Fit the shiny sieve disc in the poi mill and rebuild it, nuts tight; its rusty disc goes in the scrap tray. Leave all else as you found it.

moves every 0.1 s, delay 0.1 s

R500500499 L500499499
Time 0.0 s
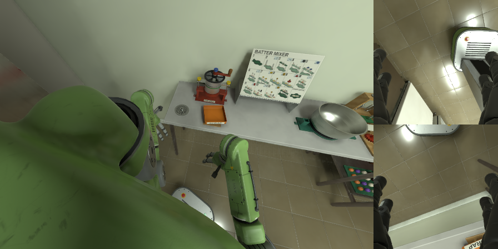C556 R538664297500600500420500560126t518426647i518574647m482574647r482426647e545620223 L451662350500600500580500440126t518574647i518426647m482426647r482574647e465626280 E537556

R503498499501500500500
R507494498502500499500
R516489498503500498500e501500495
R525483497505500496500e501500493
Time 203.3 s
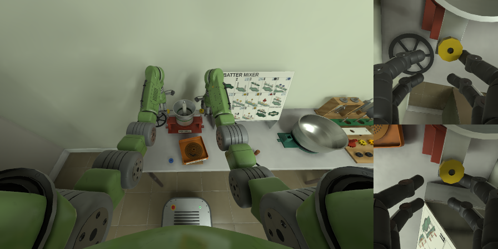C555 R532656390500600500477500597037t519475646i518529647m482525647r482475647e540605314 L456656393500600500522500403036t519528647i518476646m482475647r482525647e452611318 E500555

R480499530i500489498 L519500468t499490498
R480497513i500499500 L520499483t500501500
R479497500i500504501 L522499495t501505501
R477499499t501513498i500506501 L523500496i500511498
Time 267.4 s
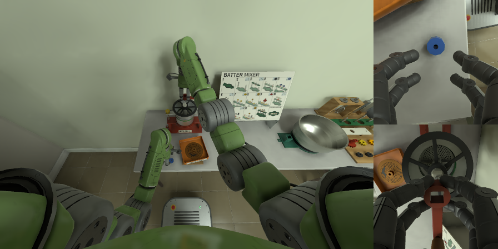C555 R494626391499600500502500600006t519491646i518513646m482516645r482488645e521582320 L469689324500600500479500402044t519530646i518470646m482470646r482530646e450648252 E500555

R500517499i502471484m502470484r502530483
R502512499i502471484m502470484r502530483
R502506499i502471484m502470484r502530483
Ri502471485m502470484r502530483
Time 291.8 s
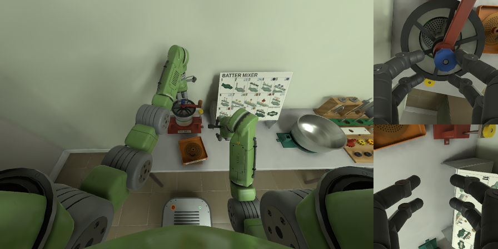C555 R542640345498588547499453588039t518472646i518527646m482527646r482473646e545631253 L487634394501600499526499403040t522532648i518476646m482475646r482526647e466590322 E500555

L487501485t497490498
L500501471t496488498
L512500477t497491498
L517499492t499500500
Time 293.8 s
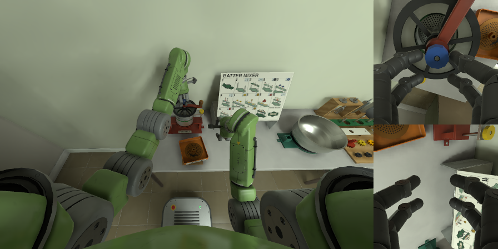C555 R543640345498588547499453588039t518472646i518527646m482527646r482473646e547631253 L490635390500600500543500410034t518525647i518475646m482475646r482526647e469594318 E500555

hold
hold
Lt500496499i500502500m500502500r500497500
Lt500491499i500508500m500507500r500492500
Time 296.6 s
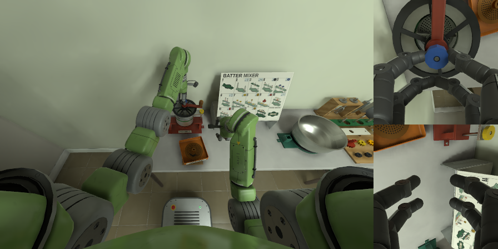C555 R542640345498588547499453588039t518472646i518527646m482527646r482473646e547631253 L490635392499600500490500400022t521520645i518481645m482495640r482505640e469590320 E500555

Li502542474
Lt497476489i502533483m500520489r500481489
Lt499492497i501513496m500507497r500493497
Lt500501500i500500501m500499500r500501500
Lt500501500i500499500
L499499498t499501500i500498500m500499500r500501500
Lt499501500i500498500m500499500r500501500
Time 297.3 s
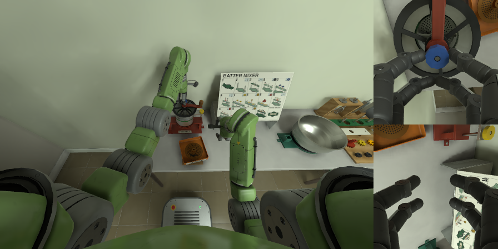C555 R542640345498588547499453588039t518472646i518527646m482527646r482473646e547630253 L490635392499600500488500401028t521522646i518478646m482492640r482507640e469590320 E500555

Lt499505500i500495500m500492502r500508502
Lt498509500i500491500m500484504r500516504
Li500493500m500483505r500518505
Lt498503500m500486504r500515504
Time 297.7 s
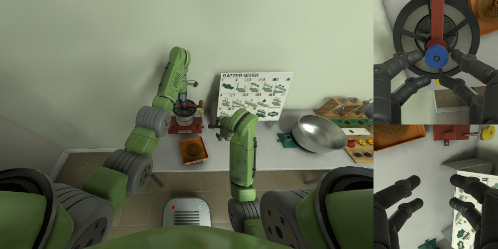C555 R542640345498588547499453588039t518472646i518527646m482527646r482473646e547631253 L490635392500600500488500401044t520531646i518471646m482478645r482522645e469590320 E500555

Lm500491502r500510502
L500494498m500495501r500505501
L499488498t500499501m500497501r500503501
L497483496501500499500
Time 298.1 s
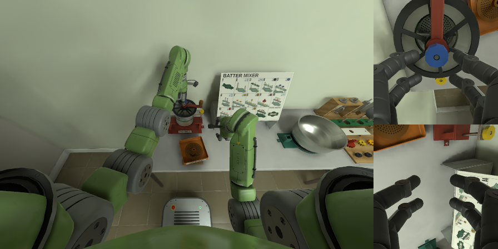C555 R542640345498588547499453588039t518472646i518527646m482527646r482473646e547631253 L489632392500600500488500401043t519530646i518470646m482471646r482529646e469589320 E500555

L494482492503500499500
L486489483506500500500
L478495474509500500500
R499499498 L473501467511500499500
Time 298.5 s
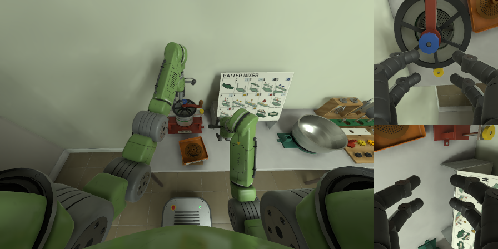C555 R542640345498588547499453588039t518472646i518527646m482527646r482473646e547630253 L483628384501599512488512401043t519529647i518470646m482471647r482529647e465595311 E500555

L469504463511500499500
Re500501501 L466507461511500500500e480534451
L466509460511500500500
L466512460510500501500
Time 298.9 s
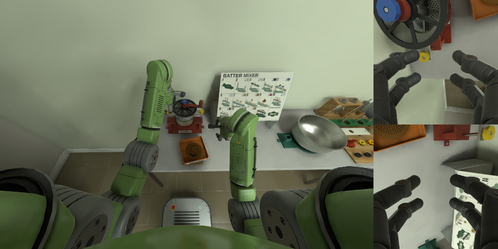C555 R543640345498588547499453588039t518472646i518527646m482527646r482473646e547631254 L470630371502596528488528405043t519529647i518470646m482471647r482529647e457611289 E500555

L467513460509500501500
L467514460508499501500
L467516461507499501500
L470515464506500501500
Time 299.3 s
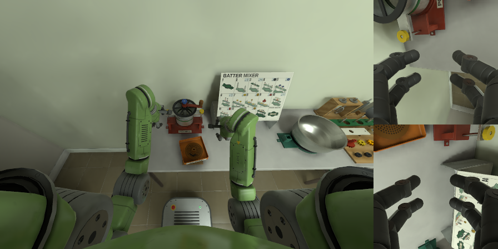C555 R543640345498588547499453588039t518472646i518527646m482527646r482473646e547631254 L456636354501591541488541409043t519529647i518470646m482471647r482529647e450625267 E500555

L475514469505500501500
L482511478504499502500
L489507486502499501500
L495503493
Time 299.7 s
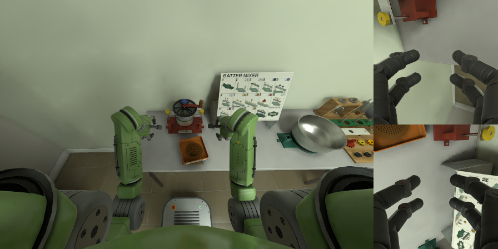C555 R543640346498588547499453588039t518472646i518527646m482527646r482473646e547631254 L448640345500588547488547412043t519529647i518470646m482471647r482529647e449631254 E500555

L498501497
L500500499500500501500
hold
hold
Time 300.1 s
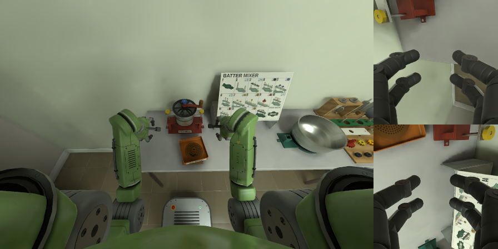C555 R543640345498588547499453588039t518472646i518527646m482527646r482473646e547631254 L447640344499588547488546412043t519529647i518470646m482471647r482529647e449631253 E500555

hold
hold
hold
hold
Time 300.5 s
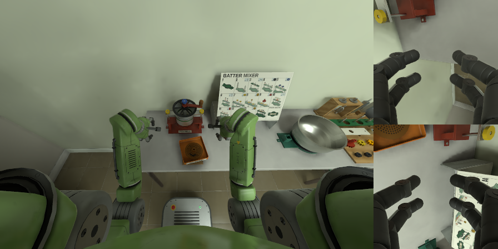C555 R543640345498588547499453588039t518472646i518527646m482527646r482473646e547631254 L447640344499588547488546412043t519529647i518470646m482471647r482529647e449631253 E500555

hold
hold
hold
hold
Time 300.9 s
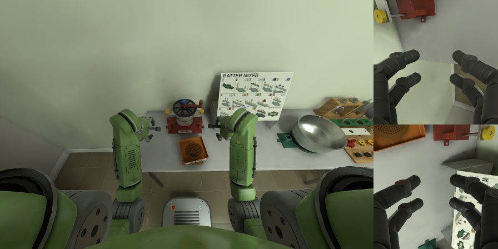C555 R543640345498588547499453588039t518472646i518527646m482527646r482473646e547631254 L447640344499588547488546412043t519529647i518470646m482471647r482529647e449631253 E500555

done
